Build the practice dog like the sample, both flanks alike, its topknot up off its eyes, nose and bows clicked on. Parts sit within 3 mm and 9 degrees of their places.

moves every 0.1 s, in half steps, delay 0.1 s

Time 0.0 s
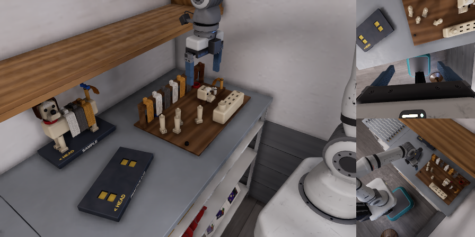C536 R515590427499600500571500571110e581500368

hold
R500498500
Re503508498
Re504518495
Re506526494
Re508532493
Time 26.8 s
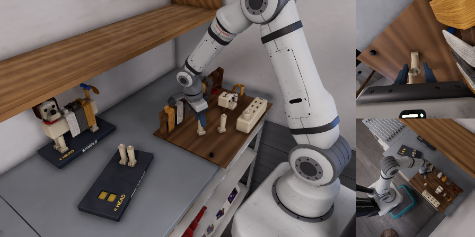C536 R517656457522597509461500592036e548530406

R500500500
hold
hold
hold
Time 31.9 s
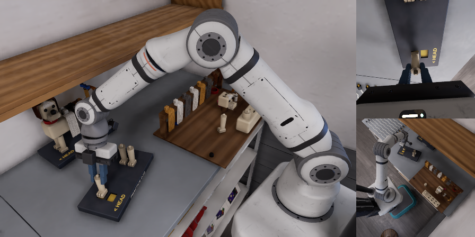C536 R434652379493597476596500471022e515543379

R500512500502500499500
R500508500
hold
hold
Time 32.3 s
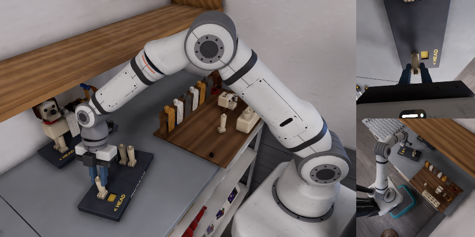C536 R434654379493597477596500471022e514544379

R500500500500500500510
hold
hold
hold
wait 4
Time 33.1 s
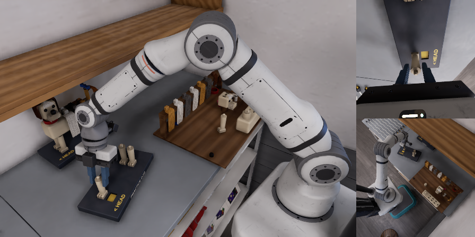C536 R434654379493597477596500471032e514544379

R501490502
R501472506
R505456513
R510454517
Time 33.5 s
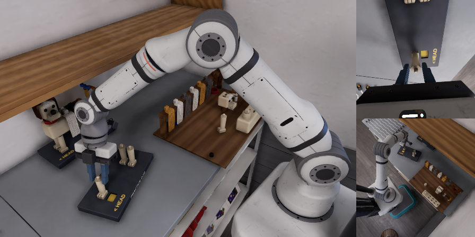C536 R434650379493597477596500471032e515543379

R522464526502496499510
R540476537503492501500
R561486553503488501500
R579490565505484501500
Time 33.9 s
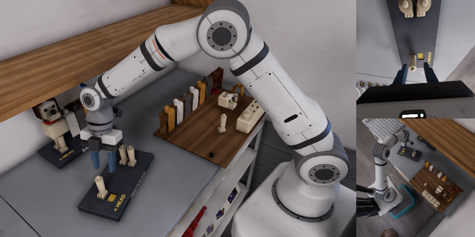C536 R440644386494597478597501474042e520539381

R589494571507482500500
R593498569506482499500
R593500569506484499500
R593502569504484500500
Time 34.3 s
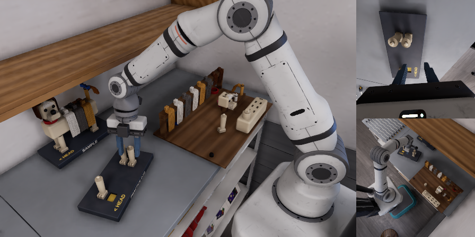C536 R458643400496598481599502486042e531532385

R593500569507482500500
R595500568506482499500
R595500568506484499500
R596500569506484499500
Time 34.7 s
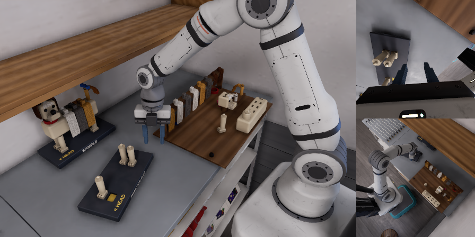C536 R477643414497599485600503498042e541527389

R595500568507484500500
R592500567507482500500
R592500567506482499500
R595500568508484498500
